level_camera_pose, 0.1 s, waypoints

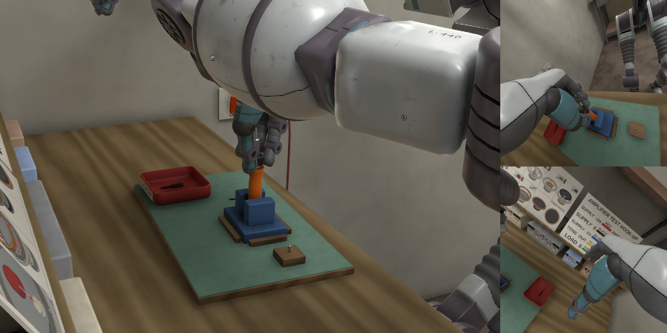R -159 136 1039, 0 100 0, -84 0 -54, 119, tips 21 -14 152, 30 130 154, 6 130 155. L 13 324 856, 0 100 1, -46 1 -89, 15, tips 23 -39 153, 34 -75 155, 9 -75 154. Camera 451, 1 37 93, 100 -2 0
R460534510500600500416500446119t500500500i500500500m500500500 L503581464500600501454501411015t500500500i500500500m500500500

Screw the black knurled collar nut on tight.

L503581464500600500483500401018t499501500i500499500m500497500
